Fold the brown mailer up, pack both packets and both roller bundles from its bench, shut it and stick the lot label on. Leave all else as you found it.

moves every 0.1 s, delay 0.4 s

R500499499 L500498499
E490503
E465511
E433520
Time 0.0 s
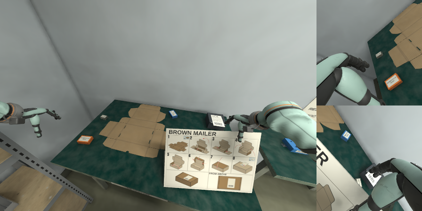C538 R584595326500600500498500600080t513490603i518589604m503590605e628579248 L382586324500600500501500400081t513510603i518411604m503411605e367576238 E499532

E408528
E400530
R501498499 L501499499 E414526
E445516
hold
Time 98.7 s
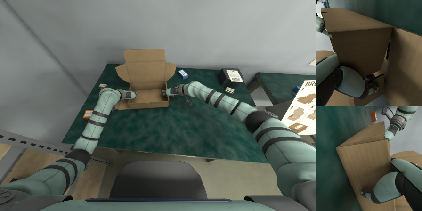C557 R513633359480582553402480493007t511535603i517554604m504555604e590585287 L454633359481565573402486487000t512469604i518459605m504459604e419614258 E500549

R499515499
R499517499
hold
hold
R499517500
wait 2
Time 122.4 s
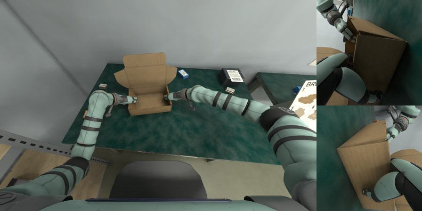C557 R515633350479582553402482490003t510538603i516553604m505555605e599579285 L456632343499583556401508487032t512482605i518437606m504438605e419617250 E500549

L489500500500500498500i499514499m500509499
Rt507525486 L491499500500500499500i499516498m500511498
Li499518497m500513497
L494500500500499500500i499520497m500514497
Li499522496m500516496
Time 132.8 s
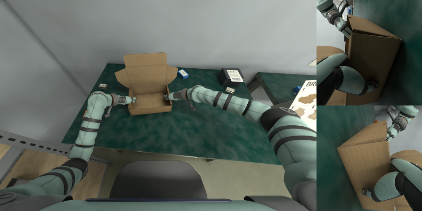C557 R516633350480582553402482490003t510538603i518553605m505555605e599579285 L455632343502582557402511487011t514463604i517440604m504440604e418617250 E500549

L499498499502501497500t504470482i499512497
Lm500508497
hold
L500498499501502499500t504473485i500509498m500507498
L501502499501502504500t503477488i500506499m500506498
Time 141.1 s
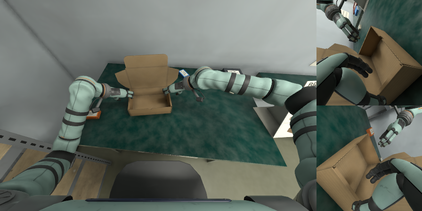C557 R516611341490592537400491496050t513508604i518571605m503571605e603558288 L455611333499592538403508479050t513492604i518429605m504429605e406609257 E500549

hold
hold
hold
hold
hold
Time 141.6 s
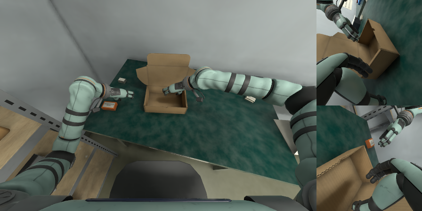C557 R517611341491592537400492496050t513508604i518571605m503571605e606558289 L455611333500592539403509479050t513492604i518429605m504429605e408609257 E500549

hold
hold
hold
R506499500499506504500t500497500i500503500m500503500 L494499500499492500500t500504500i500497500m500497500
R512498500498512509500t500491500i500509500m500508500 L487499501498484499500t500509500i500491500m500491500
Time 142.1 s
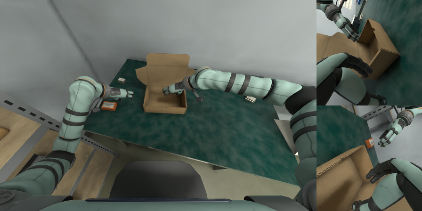C557 R517611341490592537400491496050t513508604i518571605m503571605e604558288 L455611333500592538403508479050t513492604i518429605m504429605e407609257 E500549

R514498499497515510500t500486500i500511501m500513500 L484498501498482499500t500514500i500489500m500487500
R514499500497515510500i500509500 L484498501498482500500i500490500e502503495
R514499500497515510500i500506500 L484499502498481500500i500494500e504504496
R514499500497515510500 L485499502498481499500e503503497
R514499501497514510500 L485499502497482499500e503502498
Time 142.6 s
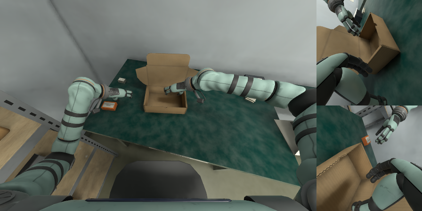C557 R519611341488592536401485505056t513505604i518574605m503574605e607559286 L452611333496593537406509467057t512495605i518426605m504426605e406610255 E500549

R513499501497514510500 L484499502497482499500e504502499
R513499500498515510500 L484499502498482500500
R514499500498515510500 L484499502498482500500
R514499500497515510500 L484499502498481500500
R513499500497515510500 L484499502498481500500
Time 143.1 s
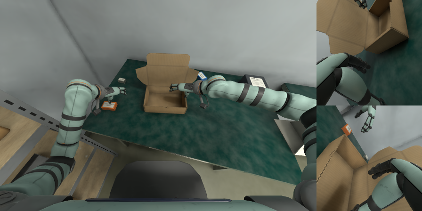C557 R527611342480592535411468534078t513494604i518585605m503584605e614563278 L443611334486595529423508437078t512506604i518416605m504416605e407611253 E500549

R513499500498515510500 L484499502498482499500
R513499500498515510500 L484499502497482499500
R513499500497515510500 L484499502497482500500
R513499500497515510500 L484499502498482500500
R513499500498515510500 L485502501498483499500
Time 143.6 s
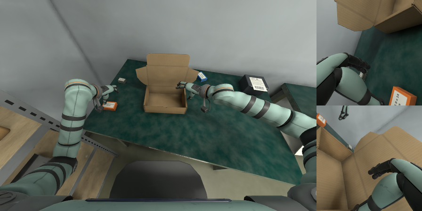C557 R535611343472589537435455561078t513494604i518585606m503584605e618578264 L433612336478596517453505412078t512506604i518416605m504416605e409612253 E500549

R513499500498514510500 L487508501498486499500
R513499500497514510500 L492519501499491500500
R512499500498514509500 L496528500500496501500
R507499500499509505500 L499519499
L499505499
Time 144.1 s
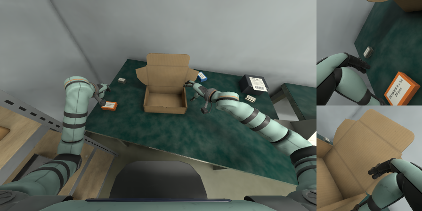C557 R541611343467585540461449577078t513494604i518585606m503584605e616589255 L425613337477597505482501402078t512506604i518416605m504416605e412613256 E500549

L500500499
R500499499500500500500 L500499499
R500498499
hold
hold
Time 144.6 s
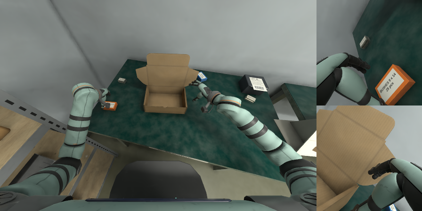C557 R546611344464583543482448584078t513494604i518585606m503584605e612598248 L423622337476597502490500400078t512506604i518416605m504416605e412614252 E500549

L499498498
hold
hold
hold
R505499499499506504500 L500508500t500495500i500505500m500506500
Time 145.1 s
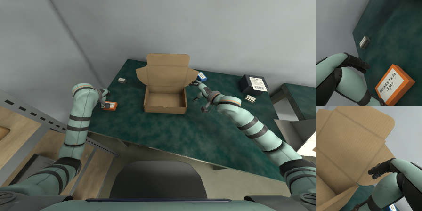C557 R546611344464583543482448584078t513494604i518585606m503584605e612598248 L423622337476597502490500401078t512506604i518416605m504416605e412614252 E500549

R511499500498513509500 L499518500
R514499500497515510500 L499521499
R514498500497515510500 L499519499t500496500i500504500m500505501
R513498500497515510500 L500516499t500496500i500504500m500505500
R513499500497515510500 L500512499t500496500i500504500m500505500
R513499500497515509500 L500506499t500496500i500504500m500505500
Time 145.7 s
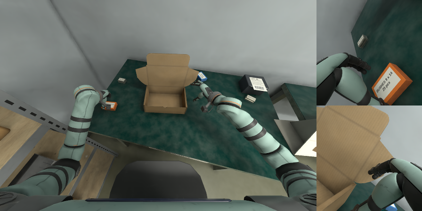C557 R549611344462581546497450586078t513494604i518585606m503584605e607604244 L422627337476597502490500400069t513502605i518420606m504421605e411615249 E500549

R513499500498515509500 Lt500496500i500504500m500505500
R513499500498515510500 Lt500496500i500504500m500505500
R513499500497515510500 Lt500496500i500504500m499500500
R513499500497515510500 Lt500496500i500504500
R512499500497514509500 Lt500496500i500504500m500498500
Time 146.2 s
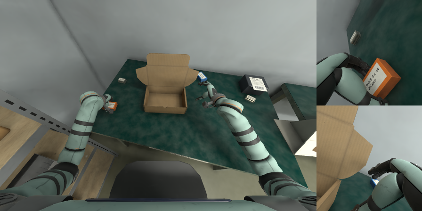C557 R556611345461577551527457586078t513494604i518585606m503584605e599611239 L422635337476597502490500400059t513497605i518425606m504427605e411615247 E500549

R507499499498509505500 Lt500496500i500505500
Lt500496500i500499500
Lt500497500i500502500m500502500
Lt500491499i500506499m500504499
Lt501485498i500511499m500506499
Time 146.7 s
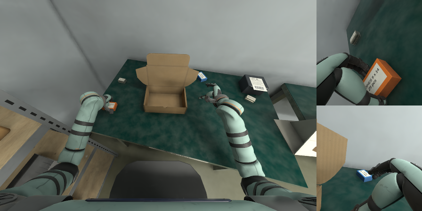C557 R563611346462572557557470576078t513494604i518585606m503584605e586618237 L422635337476597502490500401050t513492605i518430606m503429605e411615246 E500549

Lt501484498i500511499
R500498499 Lt501483497i500513498m500506499
R501497499
hold
hold
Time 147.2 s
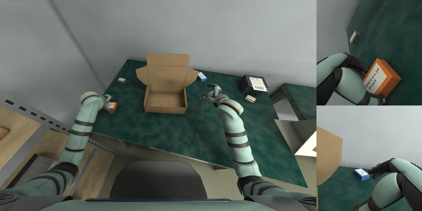C557 R564611346463572558560471575078t513494604i518585606m503584605e585618237 L422635337476597502490500401046t513489604i518431605m504431605e411615246 E500549

hold
R506499499499506504500 L500486500500501500500
R511499500498513509500e483506503 L500473500500502500500
R513498500497515510500 L500468499500507500500
R513499500497515510500 L500469498500512500500
R513499500497515510500e483502508 L500469499500516500500
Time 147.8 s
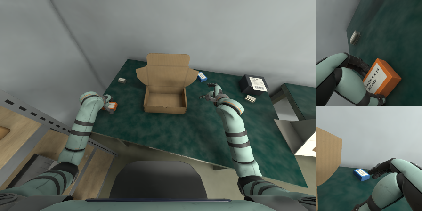C557 R564611346463572558559471575078t513494604i518585606m503584605e585618237 L422635337476597502490500401045t513489604i518432605m504431605e411615246 E500549

R513498500497515510500e492500509 L501470499500518500500
R513498500497515510500e495499510 L506472500500518500500
R513499502497515509500e497498512 L514477500500518500500
R511499509498513508500e499496517 L529486503500518500500
R510499517498510506500e498495523 L544493505500518500500
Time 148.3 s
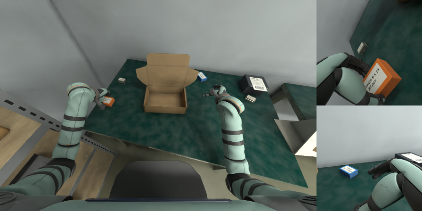C557 R571611346466569564581487558078t513494604i518585606m503584605e575621240 L422620337476597506473500404045t513489604i518432605m504431605e407612251 E500549

R508499531499505504500e498491532 L551497506500518499500
R505499543500502502500e501486539 L554498506500518499500
R504500548500501500500e503481541 L554498506500517500500t502483498i499512499
R503502550e504478540 L554497506500518500500
R503504550e504476539 L553497506500518499500
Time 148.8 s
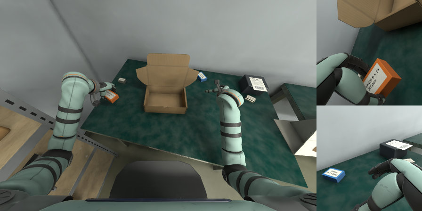C557 R578611351471567568593504536078t513494604i518585606m503584605e574619248 L435611339480597514442500419045t512489604i518432605m504431605e406608259 E500549

R502507550e502473539 L553498506500518499500
R502509550e500469540 L553498506500517499500
R503510548 L553498506500517499500
R503515539 L553498506501518499500e532489519
R502518528 L553497506501518500500e528483521
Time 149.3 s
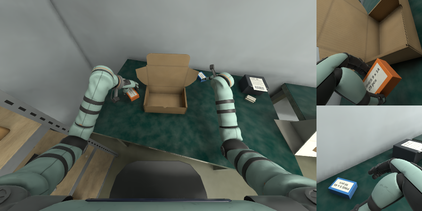C557 R579613377471567568594506534078t513494604i518585606m503584605e575609269 L464610343486597519418499443045t513489604i518432606m504431605e418606271 E500549

R501511514 L553497505500518500500e523477525
L552498505500518499500e520471527
L551499505500517499500e520467526
L547501506501515499500e522465523
L533511505501511499500e517475515
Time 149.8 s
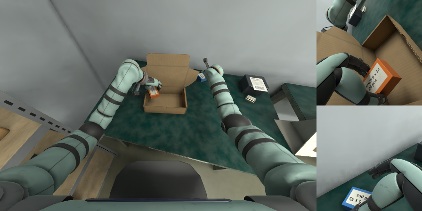C557 R580621401471567568594506534078t513494604i518585606m503584605e573592287 L494611347493597523404499473045t513489605i518432606m504432605e433599282 E500549

L518521502500506499500e512490505
L506530500500503499500
L500533500
L499529499
L499522498
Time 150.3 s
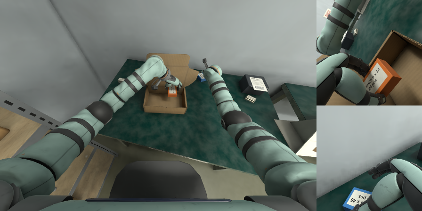C557 R580622402471567569594505534078t513494604i518585606m503584605e572591288 L520615351500597524400499504045t513489605i518432606m504432605e445583295 E500549

L499516498
L499512498
hold
L499500499
hold
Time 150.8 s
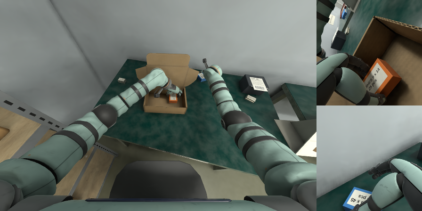C557 R581622402471567569594505534078t513494604i518585606m503584605e572591288 L522631351501597524400500505045t513489605i518432606m504432605e448588291 E500549

hold
hold
hold
hold
R499497497
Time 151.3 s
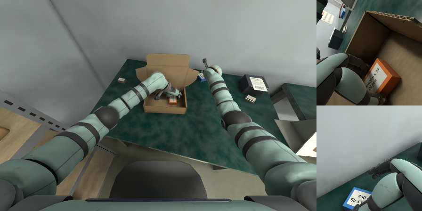C557 R581622402471567569594505534078t513494604i518585606m503584605e572591288 L522634351501597524400500505045t513489605i518432606m504432605e448588291 E500549

hold
R499498498
hold
Lt500483497m500505500
R499503499t500506500i500496500m500495500 Lt500491499i500506499m500502500
R499512499 Lt501500500i500501500m500500499
R499518499i500496500 Lt500501500i500499500m500499500
R500519499t500504500i500497500m500495500 Lt500501500i500498500m500498500
R500516499t500505500i500496500m500495500 L499492499t500502500i500498500m500498500
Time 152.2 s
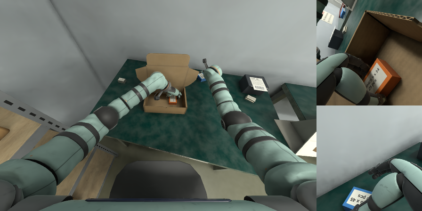C557 R580622401471567569594505534078t513494604i518585606m503584605e572591288 L522634351501597524400500505045t513489605i518432606m504431605e449588291 E500549

R499513498t500505500m500495500 L499480499t500502500i500497500m500497500
R499508498t500505500i500497500m500495500 L498467498t500509500i500492500m500492500
Rt500505500i500497500m500495500 L498458498t500510500i500491500m500490500
Rt500505500i500497500m500495500 L492456498500499499500i500493500m500493500
R499497497t500504500i500497500m500495500 L482460497500497498500
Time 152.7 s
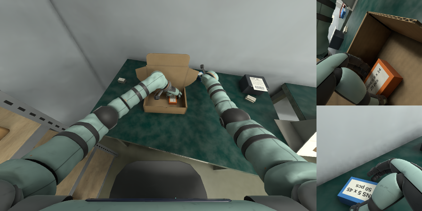C557 R581633402471567569594505534062t513503605i518578606m503576605e570589290 L522632351501597524400500505050t513492605i518429605m504429605e448588291 E500549

Rt500504500i500497500m500495500 L469468497499495498500
Rt500504500i500496500m500500499 L457475496499493497500
Rt500499500m500501500 L462484496499494497500
Ri500496500 L480493497
Rt500501500i500501500
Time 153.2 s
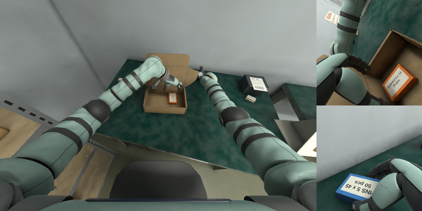C557 R580635402471567569594505534050t513509605i518573606m503570606e569588291 L516611350502597525400501502070t513502605i518420606m503420605e441583295 E500549

Rt500507500i500497500m500497500
Rt501514498i500493499m500495499
Rt501517498i500490499m500494499
hold
R500497497t501517497i500489499m500492499 L499499499
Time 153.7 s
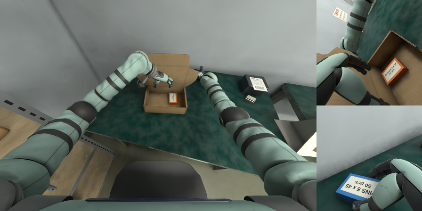C557 R581635402471567569594505534049t513509605i518571606m503571606e570588291 L504605350503597524400504495070t513502605i518420606m503420605e428584294 E500549

hold
hold
hold
Le508506497
L500498499e519517492
